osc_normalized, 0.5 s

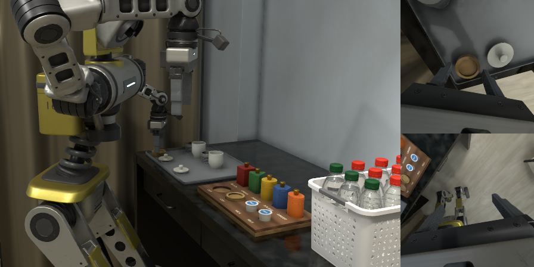R 304 -265 392, 0 0 -100, 0 -100 0, 110. L 45 627 39, 0 0 -100, 0 -100 0, 69. Base. Camera 485 -1259 576, -14 96 -24, 99 14 2

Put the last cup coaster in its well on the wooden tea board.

[0.000, 0.000, 0.000, 0.000, 0.000, 0.000, -1.00, 0.002, -0.002, -0.064, 0.000, 0.000, 0.000, -0.26, 0.000, 0.000, 0.000]
